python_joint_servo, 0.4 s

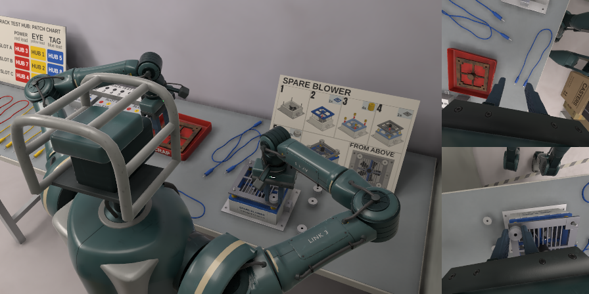R joints 101 32 -97 108 -82 85 -124, 416 -90 111, 0 1 -100, -33 95 1, 25. L joints 128 63 -107 115 -68 98 -27, 378 279 223, 1 0 -100, -98 -22 0, 42. Torso joints 366. Base. Camera -224 -486 968, 56 50 -66, 62 -78 -7
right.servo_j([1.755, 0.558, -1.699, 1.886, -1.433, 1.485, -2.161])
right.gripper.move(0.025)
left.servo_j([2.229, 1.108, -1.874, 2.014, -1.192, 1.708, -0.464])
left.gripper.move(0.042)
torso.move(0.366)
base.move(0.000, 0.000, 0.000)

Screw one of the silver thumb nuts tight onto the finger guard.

right.servo_j([1.787, 0.553, -1.742, 1.881, -1.406, 1.456, -1.292])
right.gripper.move(0.015)
left.servo_j([2.228, 1.107, -1.874, 2.014, -1.192, 1.708, -0.464])
